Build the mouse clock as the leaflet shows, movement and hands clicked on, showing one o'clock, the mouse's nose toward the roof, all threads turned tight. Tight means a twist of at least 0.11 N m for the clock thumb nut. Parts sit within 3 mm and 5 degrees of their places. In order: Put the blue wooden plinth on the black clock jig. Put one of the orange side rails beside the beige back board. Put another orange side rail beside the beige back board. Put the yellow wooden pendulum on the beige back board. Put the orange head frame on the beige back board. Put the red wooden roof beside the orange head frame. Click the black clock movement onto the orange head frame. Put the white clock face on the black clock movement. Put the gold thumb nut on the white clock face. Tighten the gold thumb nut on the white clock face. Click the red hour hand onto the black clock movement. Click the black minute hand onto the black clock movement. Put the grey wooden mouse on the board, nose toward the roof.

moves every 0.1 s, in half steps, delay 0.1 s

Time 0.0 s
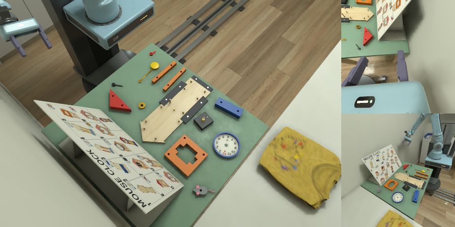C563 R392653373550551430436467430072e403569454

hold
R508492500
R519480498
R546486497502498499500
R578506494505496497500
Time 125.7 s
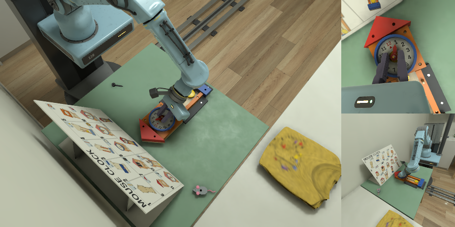C563 R492705349445576466447500585020e467613401

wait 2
R498476501e490486500
R495454503500506500500
R483458512500526500500
R470478521500546500500
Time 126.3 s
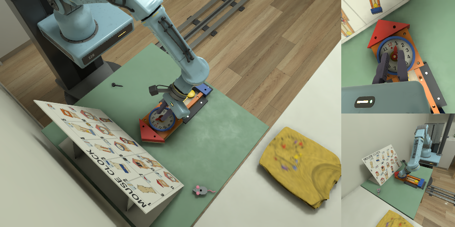C563 R492700349444576466448500586020e466610401

R463490526500556500500
R462494528500560502500
R467500527501558502500
R467500527500558500500
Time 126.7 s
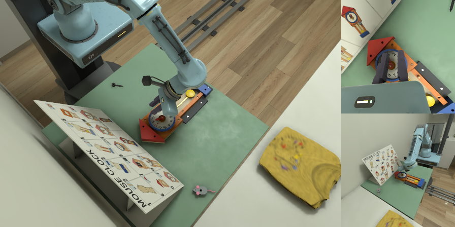C563 R485696355435576490484500599020e464609400

R465500526500558500500
R467500527501556502500
R469500527501558502500
R469500527500558500500
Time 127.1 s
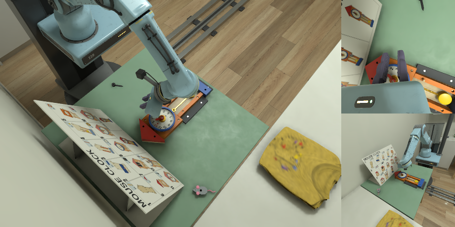C563 R477696360436575518527500596020e460610396

R469502525500558500500e461488476
R471504526502558500500
R471504526502556500500
R471502526502556500500
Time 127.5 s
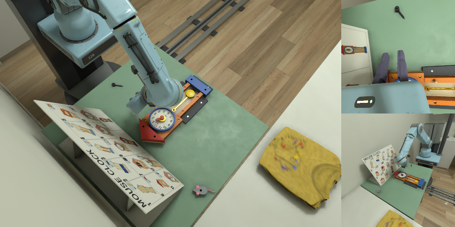C563 R471697366450575544565500576020e453607391

R471502524502556500500
R474504522500556500500
R474504522500558500500
R474504522502558499500
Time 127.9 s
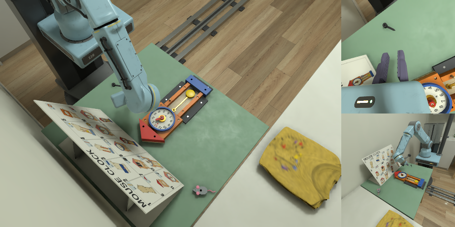C563 R465697372472574561591500542020e445603389

R474504520502556499500
R472504520500556500500
R472504520500556500500
R475506519502556499500
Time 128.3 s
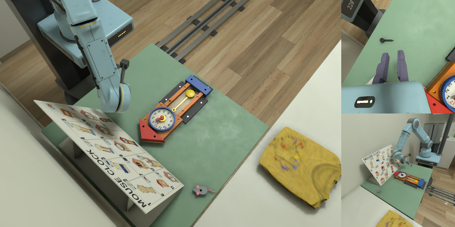C563 R459698376500574568600500499020e436597390

R473506518502558499500
R473506516500558500500
R473506516500556500500
R474508514502554499500
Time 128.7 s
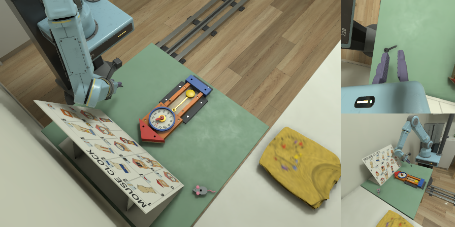C563 R453700380529573562590500457020e428592391

R474510514502556499500
R474512514500556498500
R474512514500554498500
R474514512500550500500
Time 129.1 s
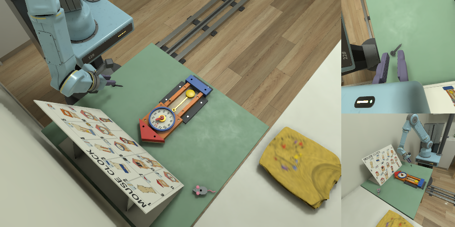C563 R448702383553572545565500424020e420589392

R477518509500540500500
R484518504500528500500
R493512502500516500500
R498504501
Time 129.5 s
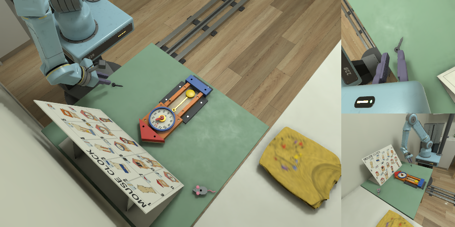C563 R443705385564572527539500408020e416589391

hold
hold
hold
R514512501500500500503
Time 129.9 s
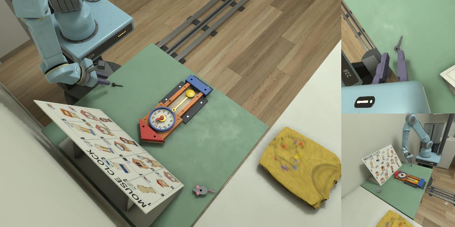C563 R442706385565572525536500407020e415589391

R524524504
R524530504
R516530502
R510526500
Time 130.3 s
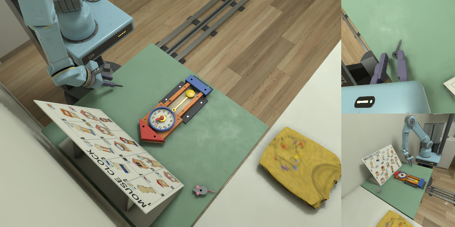C563 R446711386565572525536500407023e418592388

R504520501
R500510500
R500508500500500500497
R500508500500500500508
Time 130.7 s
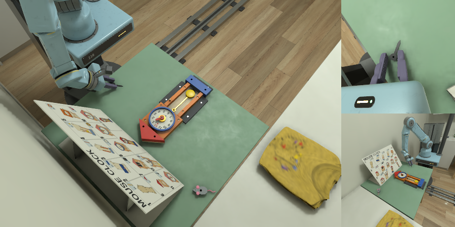C563 R447713386565572526536500407023e419595385

hold
hold
hold
hold
hold
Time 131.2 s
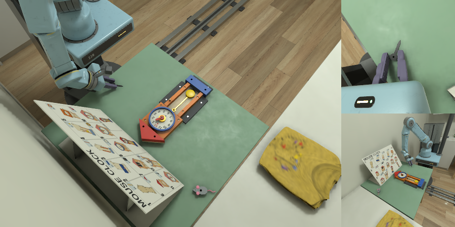C563 R447713386565571526536500407020e419596385

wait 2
R500504502498500501490
R499500504498500501490
R499498506500500502480
hold
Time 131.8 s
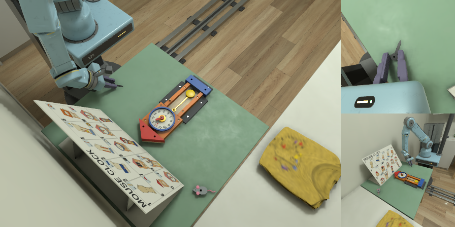C563 R447713387565572525537500407014e419595385

hold
R498500500
hold
hold
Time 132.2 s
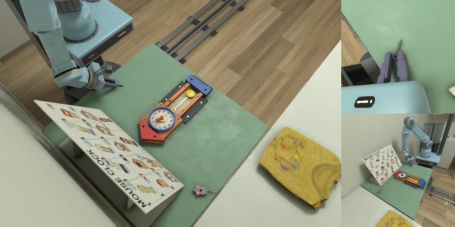C563 R447713387565572525536500407013e419595385

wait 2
R508474494500504502500
R517448482499514504500
R537444460498530510500
R552456439497546514500
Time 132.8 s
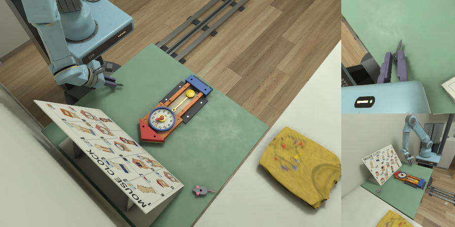C563 R449707385565573522532500405013e420590391

R562464431499554514500
R562472433499556514500
R559478434501554515500
R556480440501554513500
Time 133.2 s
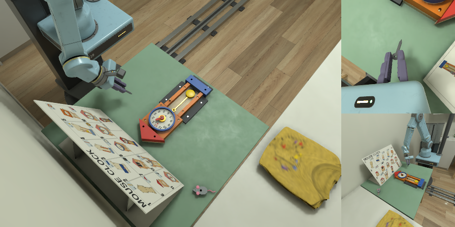C563 R461699371560580498495501400013e429583404

R555482444501556511500
R554486449504556509500
R548488454502556507500
R547488458503558505500
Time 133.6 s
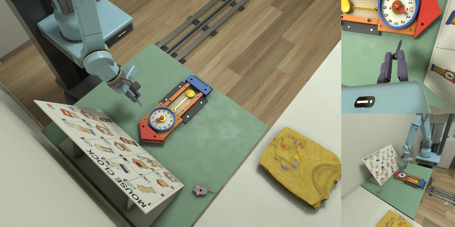C563 R473696359548585477455501410013e438582412

R544490463501558502500
R541492467500558502500
R538494472496558499500
R534496478494558499500
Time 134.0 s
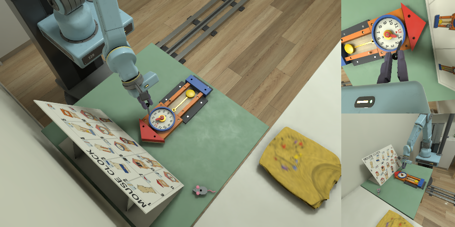C563 R483693351532586461422501437013e446583416

R531498483492556498500
R524500485490554498500
R522504493486554497500e568530543
R517506496484554498500e570536542
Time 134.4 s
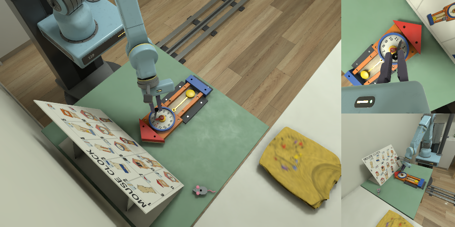C563 R489693347514583446403500474013e456587421

R515510498484550500500e569542540
R512514501483548502500e564546534
R506520501485538502500
R501522502489526503500
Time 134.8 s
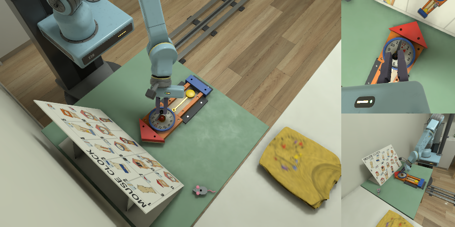C563 R493694347492576435401501513013e469595428

R501514502495512503500
R501506502498504501500
hold
hold
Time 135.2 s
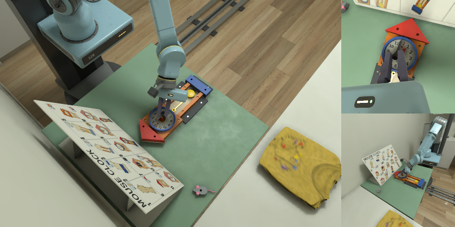C563 R493697347483572433403500525013e475600431

R499500498
hold
R500500500
hold
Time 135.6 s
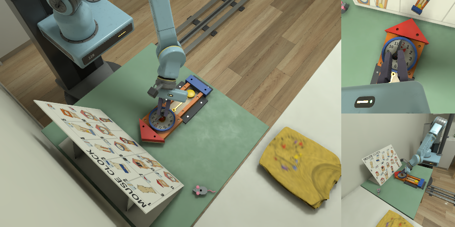C563 R493697347483572433403500525013e475601431

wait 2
R498510500
R496522499500498502500
R496524499
R498520500
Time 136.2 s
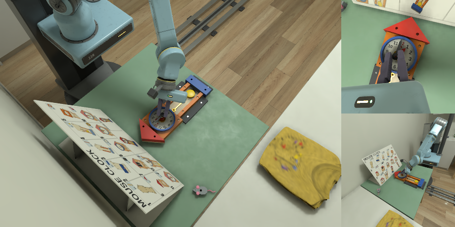C563 R493700347483572432403500524013e477602431

R498518500
hold
hold
R498504500
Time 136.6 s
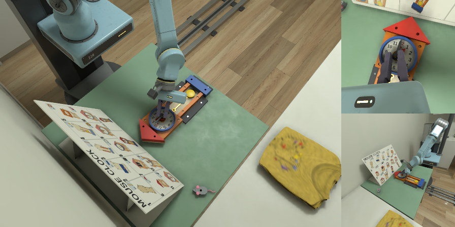C563 R493700347483571431403500524013e478604432

R498492500
R498484500
R500480500
R500488500
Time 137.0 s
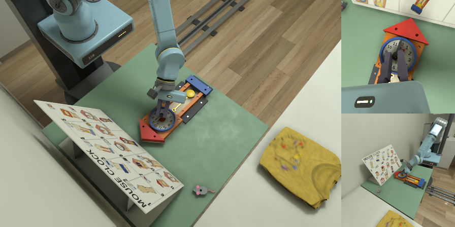C563 R492699347483571432403499524013e476601431

hold
hold
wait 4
R500508500500502500500
R500518498500504500500
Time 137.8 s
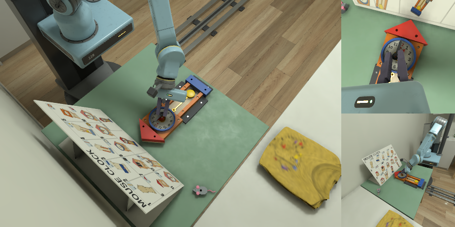C563 R492697347483572432403499524013e475600431

R500520498
R500516500
R500514500
R500516500
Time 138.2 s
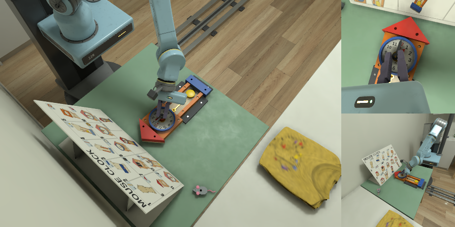C563 R492700347482571432403500526013e477603431

hold
hold
hold
R500494500
R500482500
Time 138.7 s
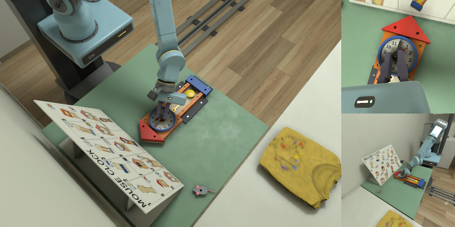C563 R492702347482571432403500526013e478604431

R500474500
R500478500
R500490500
R500496500
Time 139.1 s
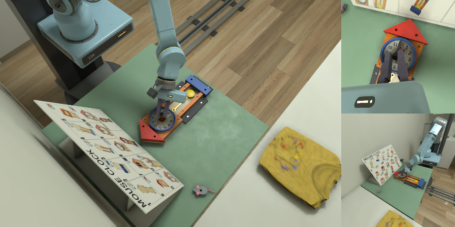C563 R492698347482572433403499526013e475601431

hold
hold
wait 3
R500508500
R500518500
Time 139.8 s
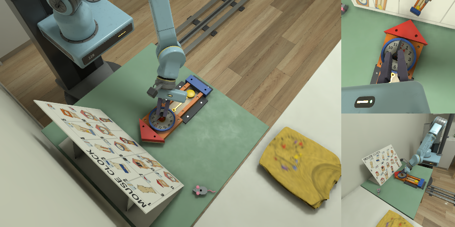C563 R492697347482572433403499526013e475601431

R500520500
R500516500
R500514500
R500514500
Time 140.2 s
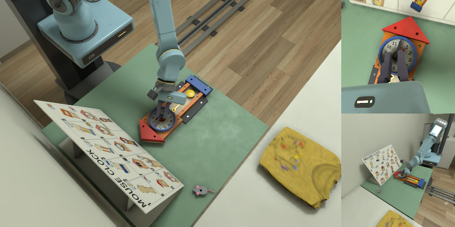C563 R492701347482572433403499526013e477603431

R500508500
hold
hold
R500494500
R500482500
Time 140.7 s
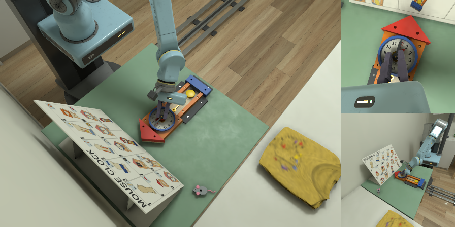C563 R492702347482571432403500526013e478604431

R500474500
R500478500
R500488500
hold
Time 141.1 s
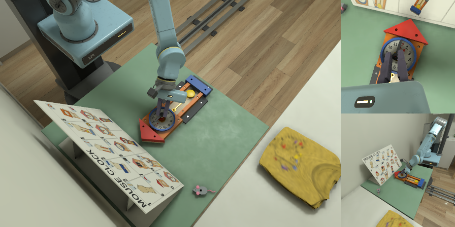C563 R492698347482572433403499526013e475601431

hold
hold
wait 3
R500510500500502500500
R500518500
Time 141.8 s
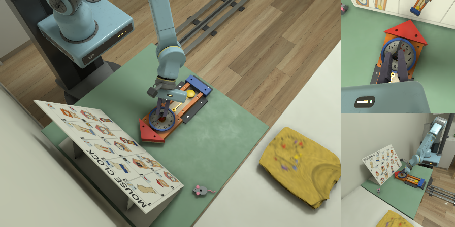C563 R492697347482572433403499526013e475600431

R500518500
R500514500
R500516500
R500516500
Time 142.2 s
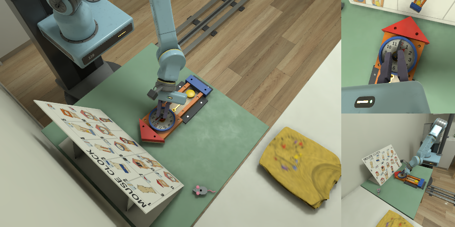C563 R492701347481571433404500526013e477603431

R500508500
hold
hold
R500496500
R500486500
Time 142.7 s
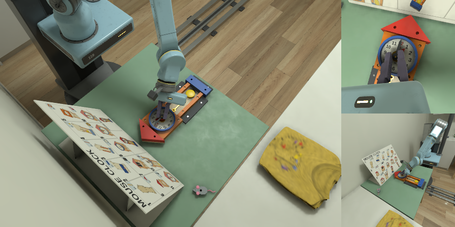C563 R492702347481571432404500527013e478604431

R498476500
R500476500
R500486500
hold
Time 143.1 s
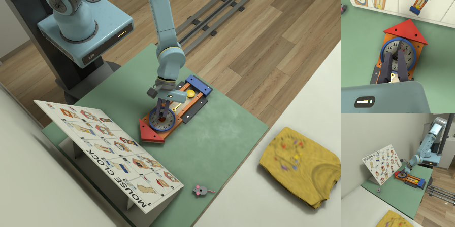C563 R492697347481572433404499526013e476601431

hold
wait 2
R500512500
R500522500
R500526500
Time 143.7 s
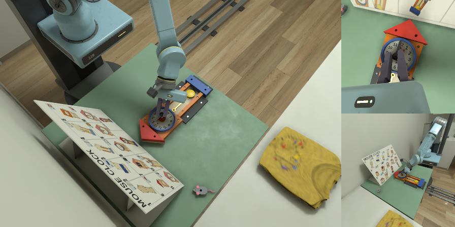C563 R492698347481572433404500526013e476601430

R500522500
hold
hold
hold
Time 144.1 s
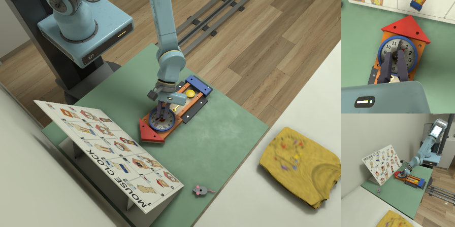C563 R492702347481571432404500527013e478604431

R500516500
R500524500
hold
hold
